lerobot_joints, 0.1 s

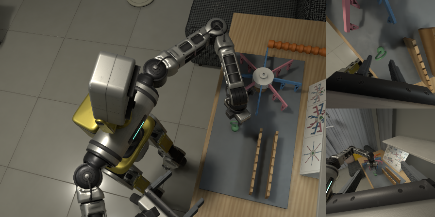R joints 71 49 -18 115 -64 74 -12, 374 -117 512, 23 93 -29, 97 -21 10, 110. L joints 77 72 -85 122 -97 86 112, 357 288 124, 0 0 -100, 87 -49 0, 48. Torso joints 464. Base. Camera 543 -226 1443, -33 28 -90, 85 50 -16
{"right_j1.pos": 70.6, "right_j2.pos": 48.8, "right_j3.pos": -17.9, "right_j4.pos": 114.7, "right_j5.pos": -64.4, "right_j6.pos": 74.1, "right_j7.pos": -12.0, "right_grip.pos": 100, "left_j1.pos": 77.2, "left_j2.pos": 71.6, "left_j3.pos": -84.9, "left_j4.pos": 122.3, "left_j5.pos": -97.2, "left_j6.pos": 86.1, "left_j7.pos": 111.6, "left_grip.pos": 44, "t1.pos": 464.0, "forward.pos": 0.0, "left.pos": 0.0, "turn_left.pos": 0.0}

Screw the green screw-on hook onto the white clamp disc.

{"right_j1.pos": 70.6, "right_j2.pos": 48.8, "right_j3.pos": -17.9, "right_j4.pos": 114.7, "right_j5.pos": -64.4, "right_j6.pos": 74.1, "right_j7.pos": -12.0, "right_grip.pos": 100, "left_j1.pos": 76.4, "left_j2.pos": 71.5, "left_j3.pos": -85.4, "left_j4.pos": 122.1, "left_j5.pos": -98.1, "left_j6.pos": 85.2, "left_j7.pos": 110.4, "left_grip.pos": 44, "t1.pos": 464.0, "forward.pos": 0.0, "left.pos": 0.0, "turn_left.pos": 0.0}
